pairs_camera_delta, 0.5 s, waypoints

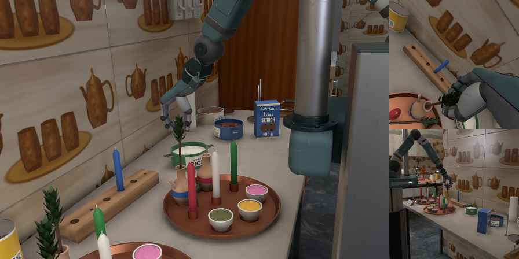R -44 -7 934, 14 92 37, -89 -4 45, 27, tips 15 25 125, 23 67 126, 6 65 125. Base. Camera 529, -5 -95 -32

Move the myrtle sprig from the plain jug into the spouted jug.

position x=+3 y=+30 z=+8 rotation rx=+0.0 ry=+0.0 rz=+0.0 grip=-2 thumb thumb_x=+0 thumb_y=+2 thumb_z=+0 index index_x=+0 index_y=-2 index_z=+0 middle middle_x=+0 middle_y=+0 middle_z=+0 | base forward=+0 left=+0 turn_left=+0.0
